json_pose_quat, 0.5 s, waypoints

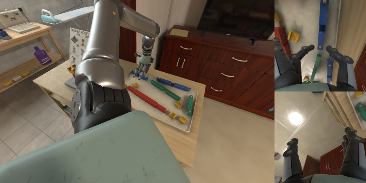R 591 -12 294, 0 0 -100, 0 100 0, 126, tips 0 -75 145, 23 74 147, 0 74 147, -23 74 147. L 418 650 76, -8 -4 -100, 88 47 -9, 32, tips 0 26 145, 23 -102 129, 0 -24 146, -23 -103 129. Base. Head 65 48. Camera 88 75 600, 28 60 -75, 91 -42 0
{"right": {"position": [0.591, -0.012, 0.294], "rotation": [0.001, 0.000, -1.000, 0.001], "gripper": 0.126, "thumb": [0.000, -0.075, 0.145], "index": [0.023, 0.074, 0.147], "middle": [0.000, 0.074, 0.147], "ring": [-0.023, 0.074, 0.147]}, "left": {"position": [0.418, 0.650, 0.076], "rotation": [0.024, -0.512, -0.858, 0.036], "gripper": 0.032, "thumb": [0.000, 0.026, 0.145], "index": [0.023, -0.102, 0.129], "middle": [0.000, -0.024, 0.146], "ring": [-0.023, -0.103, 0.129]}, "base": [0.000, 0.000, 0.000], "head": [1.132, 0.838]}

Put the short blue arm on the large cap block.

{"right": {"rotation": [0.000, 0.000, -1.000, 0.001]}, "left": {"position": [0.416, 0.652, 0.049], "rotation": [0.025, -0.516, -0.855, 0.037], "gripper": 0.033, "thumb": [0.000, 0.025, 0.145], "middle": [0.000, -0.024, 0.147]}}
